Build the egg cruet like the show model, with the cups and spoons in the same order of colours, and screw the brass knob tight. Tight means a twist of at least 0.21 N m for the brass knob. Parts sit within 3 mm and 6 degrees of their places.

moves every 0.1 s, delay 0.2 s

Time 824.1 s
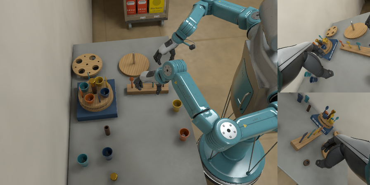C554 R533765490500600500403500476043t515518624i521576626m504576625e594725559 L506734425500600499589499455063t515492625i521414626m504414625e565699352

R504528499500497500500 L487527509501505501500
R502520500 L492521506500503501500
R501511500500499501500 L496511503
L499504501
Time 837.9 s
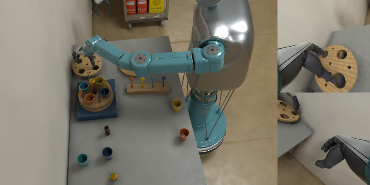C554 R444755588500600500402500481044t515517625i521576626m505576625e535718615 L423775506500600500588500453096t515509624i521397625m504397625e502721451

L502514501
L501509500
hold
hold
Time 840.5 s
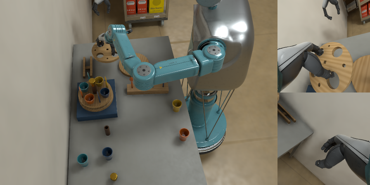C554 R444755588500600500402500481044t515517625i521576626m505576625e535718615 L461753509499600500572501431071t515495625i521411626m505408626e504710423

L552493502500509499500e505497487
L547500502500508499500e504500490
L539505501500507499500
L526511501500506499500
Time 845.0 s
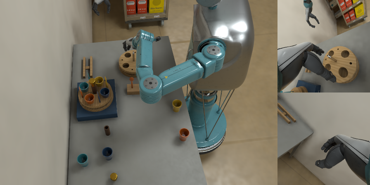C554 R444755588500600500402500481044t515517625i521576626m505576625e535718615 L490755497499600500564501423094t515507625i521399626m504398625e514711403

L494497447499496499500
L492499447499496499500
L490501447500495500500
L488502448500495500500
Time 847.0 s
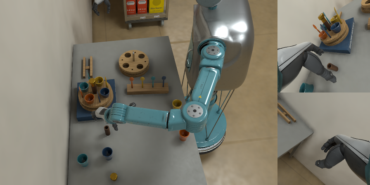C554 R444755588501600500402501481044t515517625i521576626m505576625e535718615 L459766401500600500583500445094t515508624i521399626m504398625e547711376

hold
hold
L501508501t500495500i500503500m500506500
L502517501t500490500i500508500m500511500
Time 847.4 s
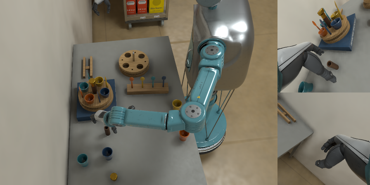C554 R444755588500600500402500481044t515517625i521576626m505576625e535718615 L458768401500600500583500445094t515508624i521399626m504398625e547711376

L502525501t500489499i500510499m500512500
L501526501t500490499i500509499m500512500
L500524501t499489500i500510500m500512500
L500519500t499488500i500512500m500512500
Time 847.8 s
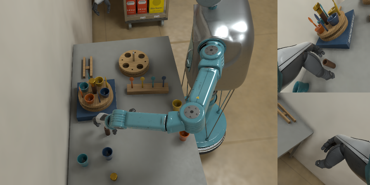C554 R444755588500600500402500481044t515517625i521576626m505576625e535718615 L459777401500600500583500445069t516495624i521410625m505412625e547713376

L500511500t500497500i500502500m499500500
Lt501492500i500504500m500501500
Lt500498500i500504500m500503500
Lt500497500
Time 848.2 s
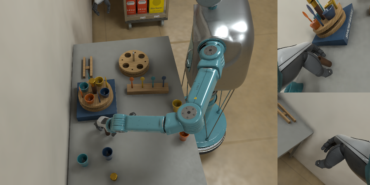C554 R444755588500600500402500481044t515517625i521576626m505576625e535718615 L459782401500600500583500445053t515486624i521418625m504419625e546715377

Lt500498500i500502500m500501500
Lt500499500i500502500m500502500
Lt500494500i500507500m500507500
Lt500489500i500512500m500512500
Lt500489500i500512500m500512500
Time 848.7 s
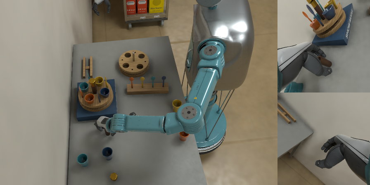C554 R444755588500600500402500481044t515517625i521576626m505576625e535718615 L459782401500600500583500445044t515482624i521423625m504423625e546715377

Lt500490500i500506500m500505500
Lt500497500i500505500m500505500
Li500501500m500501500
Lt500498499i500504499m500501499
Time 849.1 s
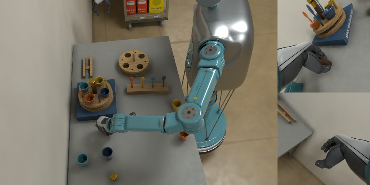C554 R444755588500600500402500481044t515517625i521576626m505576625e535718615 L459782401500600500583500445021t515471625i521435626m504435625e546715377

Lt500495498i500504498m500501499
Lt500497499i500503499
L500495500t501496499i500503499
L500486500m500501500
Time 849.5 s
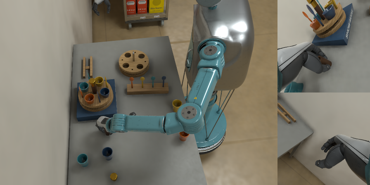C554 R444755588500600500402500481044t515517625i521576626m505576625e535718615 L459782401500600500583500445019t515470624i521437625m504437625e546715377

L501474503
L502465508
L504460516500500499500i500504499
L506458525
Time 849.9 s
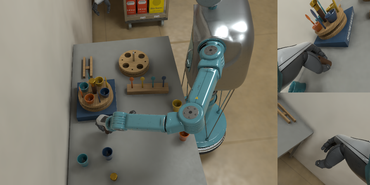C554 R444755588500600500402500481044t515517625i521576626m505576625e535718615 L459775402500600500583500445018t515470624i521437625m504438625e548713376

L509461535
L511466542t500495499m500501500
L513473547t500494499i500504499
L514480550
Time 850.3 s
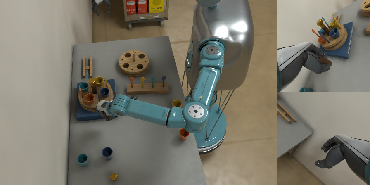C554 R444755588500600500402500481044t515517625i521576626m505576625e535718615 L462758413500600500583500445018t515470624i521437625m504438625e549710375

L514485552m500502499e489496504
L514488552t501495499e485494506
L514491553
L514494554
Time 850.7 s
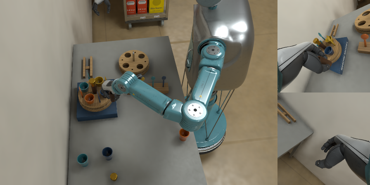C554 R444755588501600500402501481044t515517625i521576626m505576625e535718615 L468750434500600499583500445018t515470624i521437625m504438625e544708377

L515496554
L515496554501500500500
L515497554
L514498554
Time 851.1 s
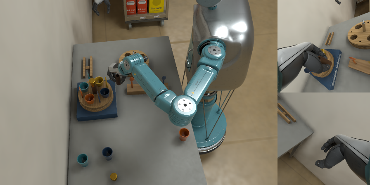C554 R444755588501600500402501481044t515517625i521576626m505576625e535718615 L475747457500600500583500445018t515470624i521437625m504438625e533707384

L514499554e465496531
L515500554e465493537
L515501553
L514501553
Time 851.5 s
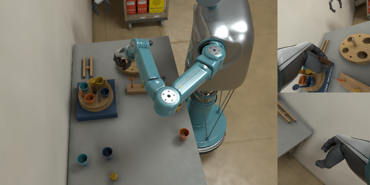C554 R444755588501600500402501481044t515517625i521576626m505576625e535718615 L481747479500600500583500445018t515470624i521437625m504438625e518706397

L513502549
L512504544
L510507534
L507509524
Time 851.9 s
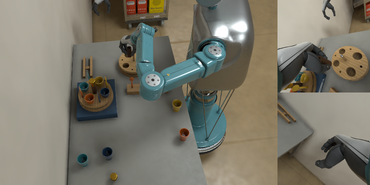C554 R444755588501600500402501481044t515517625i521576626m505576625e535718615 L487747500500600500583500445018t515470624i521437625m504438625e507706415

L504508514t501496499
L502504506t501497499i499503500m500501500
L500501501
hold
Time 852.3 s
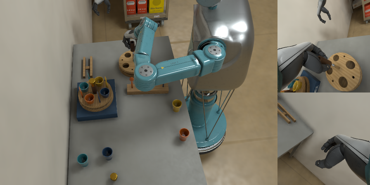C554 R444755588501600500402501481044t515517625i521576626m505576625e535718615 L490751510500600500583500445018t516470624i521437625m504438625e504707422

hold
hold
L501501499502500502500
L502503499503500503500
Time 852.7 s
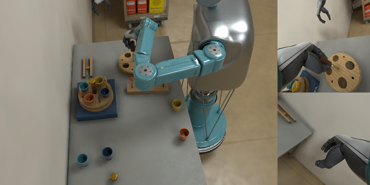C554 R444755588500600500402500481044t515517625i521576626m505576625e535718615 L490751510500600500583500445018t516470624i520437626m504438625e504707422

L502506499e501501496
L501507500
L500508500
L500509500
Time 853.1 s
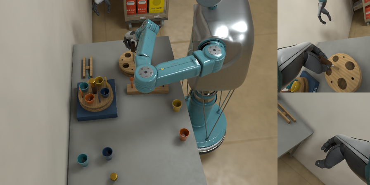C554 R444755588501600500402501481044t515517625i521576626m505576625e535718615 L490752509498600503583504445018t516470624i520437626m504438625e505708421

L500509500
L500509500
L500511500
L501514500
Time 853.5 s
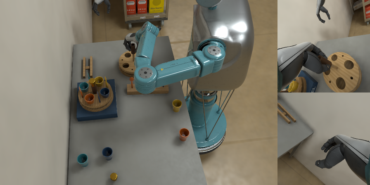C554 R444755588500600500402500481044t515517625i521576626m505576625e535718615 L490756509498600503583503445018t516470624i520437626m504438625e505711421

L501518500
L500521500
L499522500
L500521500
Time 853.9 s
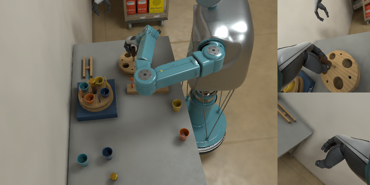C554 R444755588500600500402500481044t515517625i521576626m505576625e535718615 L490762509498600503583503445018t516470624i520437626m504438625e505715421

L500517500t499497500
L500512500
L500507500
Lt500495499i500504499
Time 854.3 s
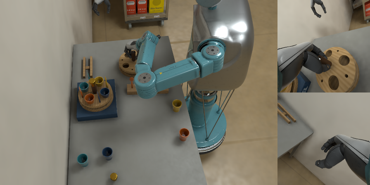C554 R444755588500600500402500481044t515517625i521576626m505576625e535718615 L490770509498600503583503445018t515471624i520437626m504438625e506720421

hold
hold
L500500499t500498500i500502500
L500499499t500501500i499500500
L500498500i500499500m500499500
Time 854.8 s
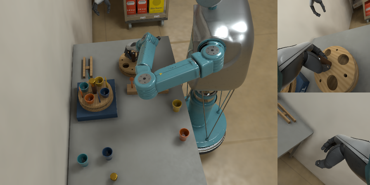C554 R444755588500600500402500481044t515517625i521576626m505576625e535718615 L490771509498600503583504445018t515471624i521437626m504438625e506720421

L500497500t500502500i500498500m500498500e500496501
L500491500t500502500i500498500m500497500e499491501
L500483500t500503500i500497500m500496500e499488500
L500472500t500508499i500491499m500491500e498483500
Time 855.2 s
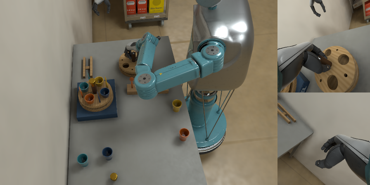C554 R444754588500600500402500481044t515517625i521576626m505576625e535718615 L490770509498600503583503445021t515472625i520435626m504437625e505718420

L499463497500499500500t500511500i500488500m500488501e499478498
L498462484500498500500t500508500i501491500e505477486
L497466470500498500500m500494500
L495476457499497500500
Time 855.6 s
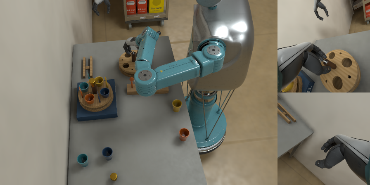C554 R444755588501600500402501481044t515517625i521576626m505576625e535718615 L490758508498600503584504446041t515481624i520425626m504426625e506710418

L494486450499497499500
L494494447500497499500
L494498446500497500500
L494501446499496500500
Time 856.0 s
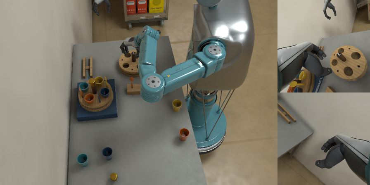C554 R444755588501600500402500481044t515517625i521576626m505576625e535718614 L487749490498600502586503449046t515483624i521423626m504423625e516707400

L494503446499496499500
L494505446499497499500
L493505446500497500500
L493506447500497500500
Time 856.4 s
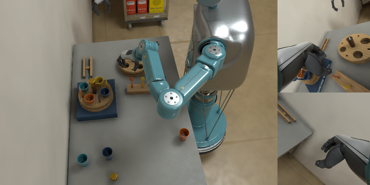C554 R444755588500600500402500481044t515517625i521576626m505576625e535718614 L485749467498600502588503453046t515483624i521423626m504423625e533708384

L494506447499497499500
L494507447499497499500
L494508446500496500500
L494509446500496500500
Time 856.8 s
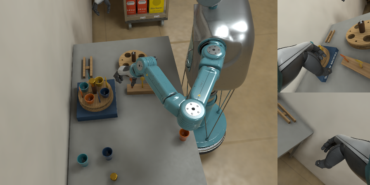C554 R444755588500600500402500481044t515517625i521576626m505576625e535718614 L482752445499600501590502457046t515483624i521423626m504423625e551708375

L494509447499497500500
L493509447499497500500
L493509447500497500500e519500496
L494509447500496499500e515502497
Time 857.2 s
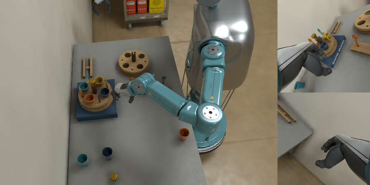C554 R444755588500600500402500481044t515517625i521576626m505576625e535718614 L479756422498600501592502461046t515483624i521423626m504423625e563707371

L494509447499496499500e511501498
L494509447499497500500e507500498
L494510447499497500500e503500500
L494511447500497500500e499501500
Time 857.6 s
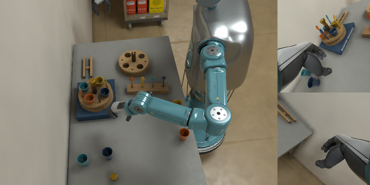C554 R444754588500600500402500481044t515517625i521576626m505576625e535718615 L476759400499600501594501466046t515483624i521423626m504423625e568707371

L493511447499497500500e495502500
L493511447499497500500
L494511448499497500500
L494512448499496500500
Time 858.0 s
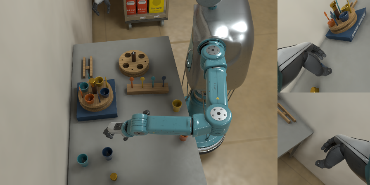C554 R444755588501600500402501481044t515517625i521576626m505576625e535718615 L473764378499600501595501470046t515483624i521423626m504423625e566708371

L494513449499496500500
L495513455499497499500
L496513462499498499500
L497512472499498500500
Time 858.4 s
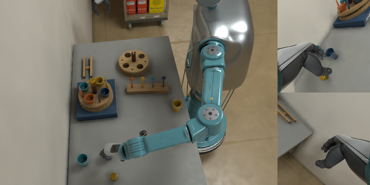C554 R444755588500600500402500481044t515517625i521576626m505576625e535718615 L471769357500600501597501475046t515483624i521423626m504423625e558710373

L498511481
L499507490
hold
hold
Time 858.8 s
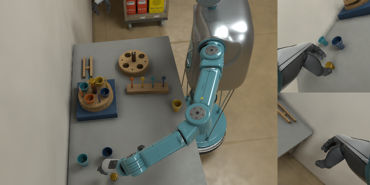C554 R444755588500600500402500481044t515517625i521576626m505576625e535718615 L469774346500600500597500476046t515483624i521423626m504423625e551712375

L500500500
hold
L500504500
L500511500
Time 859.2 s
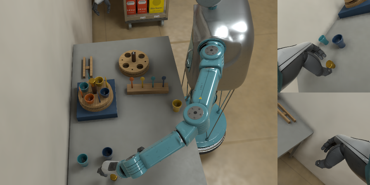C554 R444755588500600500402500481044t515517625i521576626m505576625e535718615 L469774346500600500597500477046t515483624i521423626m504423625e551712375

L500515500
L499515500500499500500
L500511499
L500506499
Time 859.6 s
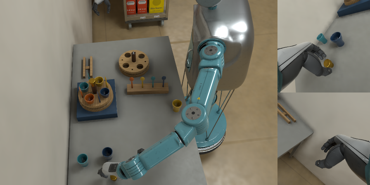C554 R444755588501600500402500481044t515517625i521576626m505576625e535718615 L469779346500600500597500477046t515483624i521423626m504423625e549714375

hold
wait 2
L500500501
L500499502
hold
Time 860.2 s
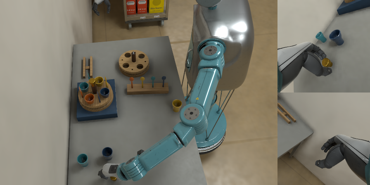C554 R444755588500600500402500481044t515517625i521576626m505576625e535718615 L469781346500600500597500477046t515483624i521423626m504423625e549714376

hold
hold
Lt501493500i500507499m500505500
Lt501487500i500513499m500511500
Lt500487500i500513500m500512500
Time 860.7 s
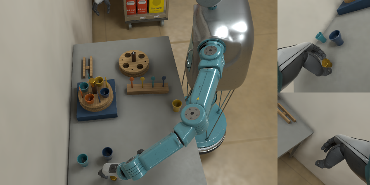C554 R444755588500600500402500481044t515517625i521576626m505576625e535718615 L469780346500600500597500477043t515482624i521424626m504424625e549714375

Lt500499500i500501500m500502500
Lt500494498i499503499m500499499
Lt502483495i499509497m500502499
Lt502475491i499515495m500506497
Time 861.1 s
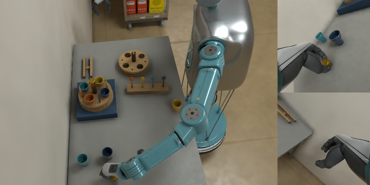C554 R444755588500600500402500481044t515517625i521576626m505576625e535718615 L469780346500600500597500477028t515474625i521433625m504431625e549714375

Lt502478492m500506498
L500495500t502477492i499518494m500508497
L500485501t502478493m500508498
L500473504
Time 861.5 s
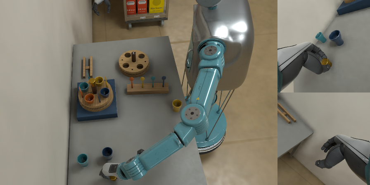C554 R444755588501600500402501481044t515517625i521576626m505576625e535718615 L469780346500600500597500477023t515471623i521433625m504432624e549714375

L501464510
L503461521
L504461532
L505465542
